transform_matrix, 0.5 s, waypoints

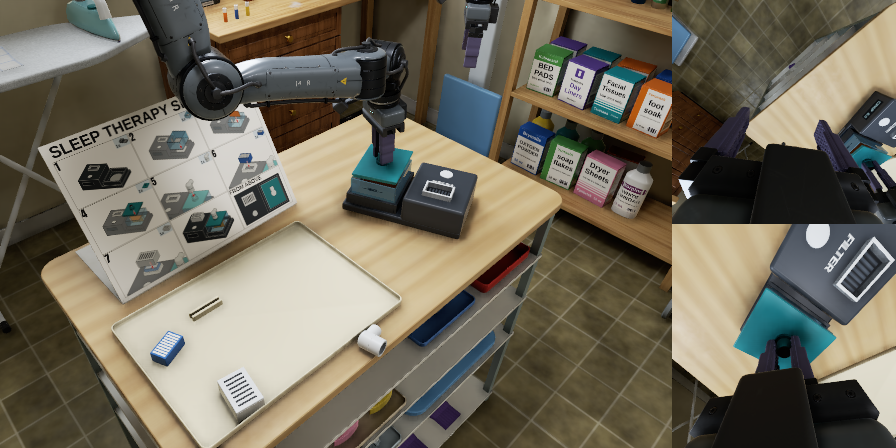R 382 13 119, 7 2 -100, 51 -86 1, 21. L 556 318 226, 0 0 -100, 0 -100 0, 94. Base. Camera 416 -949 742, -10 75 -65, 99 15 1
right matrix: 0.855 0.514 0.067 0.382 0.514 -0.858 0.023 0.013 0.069 0.014 -0.998 0.119; gripper: 0.021
left matrix: 1.000 0.000 0.000 0.556 0.000 -1.000 -0.001 0.318 0.000 0.001 -1.000 0.226; gripper: 0.094
base: 0.000 0.000 0.000

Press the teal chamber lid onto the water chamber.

right matrix: 0.856 0.516 0.019 0.380 0.516 -0.857 0.006 0.011 0.019 0.005 -1.000 0.112; gripper: 0.000
left matrix: 1.000 0.001 0.000 0.557 0.001 -1.000 0.000 0.319 0.000 0.000 -1.000 0.226
